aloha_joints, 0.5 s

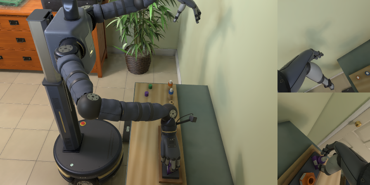R joints 92 66 -109 84 56 -82 108, 539 -551 105, -1 -1 -100, 13 -99 0, 32, tips 15 23 124, 24 70 125, 7 71 125, -10 40 66, -22 40 59. L joints 99 16 -56 75 56 -105 46, 625 76 450, 0 0 -100, -100 0 0, 96, tips 15 12 123, 21 -106 124, 4 -106 125, -13 -107 122, -28 -104 102. Torso joints 693. Base. Camera 399 -1105 985, -1 75 -66, 100 3 2
[1.732, 0.271, -0.971, 1.301, 0.979, -1.838, 0.805, 1.00, 0.015, 0.012, 0.123, 0.021, -0.106, 0.124, 0.004, -0.106, 0.125, -0.013, -0.107, 0.122, -0.028, -0.104, 0.102, 1.603, 1.149, -1.906, 1.462, 0.974, -1.437, 1.886, 0.33, 0.015, 0.023, 0.124, 0.024, 0.070, 0.125, 0.007, 0.071, 0.125, -0.010, 0.040, 0.066, -0.022, 0.040, 0.059, 0.693, 0.000, 0.000, 0.000]

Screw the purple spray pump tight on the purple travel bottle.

[1.732, 0.270, -0.971, 1.301, 0.979, -1.837, 0.805, 1.00, 0.015, 0.012, 0.123, 0.021, -0.106, 0.124, 0.004, -0.106, 0.125, -0.013, -0.107, 0.122, -0.028, -0.104, 0.102, 1.587, 1.390, -1.875, 1.596, 0.974, -0.889, 1.083, 0.34, 0.015, 0.024, 0.124, 0.024, 0.070, 0.125, 0.007, 0.071, 0.125, -0.010, 0.041, 0.066, -0.021, 0.039, 0.059, 0.693, 0.000, 0.000, 0.000]
